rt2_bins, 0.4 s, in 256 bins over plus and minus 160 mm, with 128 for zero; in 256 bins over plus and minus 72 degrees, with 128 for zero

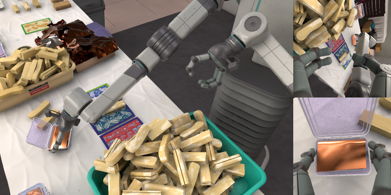R 758 -542 828, 34 -39 -86, -76 -65 0, 114, tips 0 -67 146, 12 64 147, -12 64 147. L 422 -148 1107, 63 -38 -67, 40 -58 71, 40, tips 0 29 130, 12 -28 131, -12 -28 131. Camera 986 81 1641, -55 -42 -72, -61 79 1

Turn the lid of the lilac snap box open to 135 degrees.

0 128 128 126 128 128 128 56 128 128 128 128 128 128 128 128 128 128 128 128 128 128 128 175 128 128 128 128 128 128 128 128 128
